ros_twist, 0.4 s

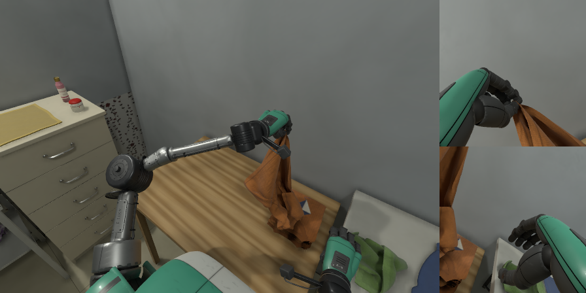R 558 -110 222, 67 9 -74, 74 7 67, 48, tips 15 15 125, 21 78 125, 4 78 125, -12 79 122, -27 81 109. L 686 147 425, 64 -5 -77, -77 5 -64, 0, tips 16 -51 120, 24 -58 126, 5 -54 125, -12 -49 122, -28 -52 109. Base. Camera 117 -37 812, 61 48 -63, 63 -77 3

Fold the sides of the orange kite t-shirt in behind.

right_twist: {linear: {x: 0.000, y: 0.000, z: 0.000}, angular: {x: 0.00, y: 0.00, z: 0.00}}
right_gripper: {position: 0.048}
right_thumb: {thumb_x: 0.000, thumb_y: 0.000, thumb_z: 0.000}
right_index: {index_x: 0.000, index_y: 0.000, index_z: 0.000}
right_middle: {middle_x: 0.000, middle_y: 0.000, middle_z: 0.000}
right_ring: {ring_x: 0.000, ring_y: 0.000, ring_z: 0.000}
right_little: {little_x: 0.000, little_y: 0.000, little_z: 0.000}
left_twist: {linear: {x: -0.011, y: -0.021, z: 0.110}, angular: {x: -0.01, y: -0.09, z: -0.07}}
left_gripper: {position: 0.000}
left_thumb: {thumb_x: 0.000, thumb_y: 0.000, thumb_z: 0.000}
left_index: {index_x: 0.000, index_y: 0.000, index_z: 0.000}
left_middle: {middle_x: 0.000, middle_y: 0.000, middle_z: 0.000}
left_ring: {ring_x: 0.000, ring_y: 0.000, ring_z: 0.000}
left_little: {little_x: 0.000, little_y: 0.000, little_z: 0.000}
cmd_vel: {linear: {x: 0.000, y: 0.000}, angular: {z: 0.000}}
